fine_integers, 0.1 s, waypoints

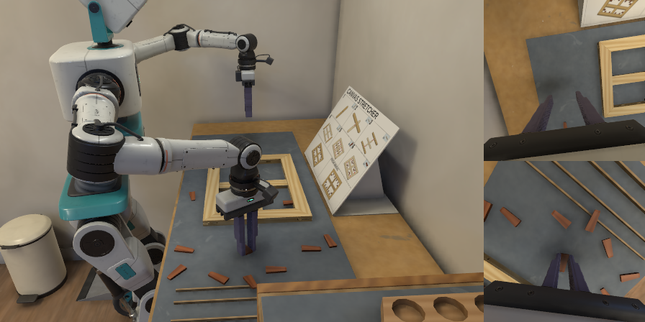R 345 -468 25, 0 0 -100, -96 -27 0, 19. L 540 160 153, 0 0 -100, -23 -97 0, 58. Base. Camera 162 -1144 613, 23 86 -45, 96 -27 -3
34479,-46769,2462,-25019,18997,29,1882,53963,15996,15304,31182,-3680,14,5811,0,0,0

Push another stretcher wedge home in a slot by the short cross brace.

34621,-46289,4939,-25151,18914,20,1509,54018,16033,15343,31175,-3685,14,5811,15,11,1
